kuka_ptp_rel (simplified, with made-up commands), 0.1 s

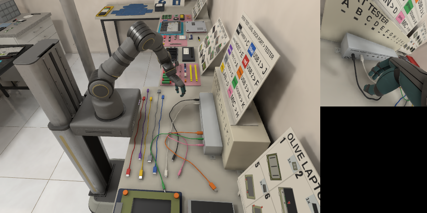R joints -12 42 43 112 106 -71 -31, 392 219 91, 5 2 -100, 65 -76 2, 23, tips 12 22 105, 20 57 106, 5 57 105. Torso joints 585. Base. Camera 394 -649 776, -10 73 -67, 99 9 -5

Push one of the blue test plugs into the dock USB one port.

PTP_REL {A1 -0.17, A2 -1.00, A3 0.62, A4 2.22, A5 -1.66, A6 1.47, A7 -0.50}
GRIP(23.1)
